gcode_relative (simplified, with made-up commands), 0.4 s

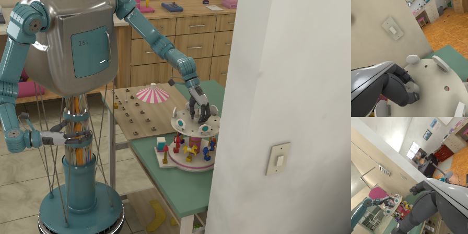R 348 -286 242, 6 100 6, 100 -5 -2, 96, tips 15 -12 123, 21 106 124, 4 106 125. L 590 158 196, 0 -3 -100, -99 11 0, 25, tips 16 -26 125, 21 -66 126, 4 -67 125. Base. Camera 1417 -1162 1084, -50 71 -50, 79 61 7

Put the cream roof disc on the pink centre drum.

T2 G91 G1 X0.2 Y0.0 Z-4.4 A0.0 B0.0 C-0.5 S10.4
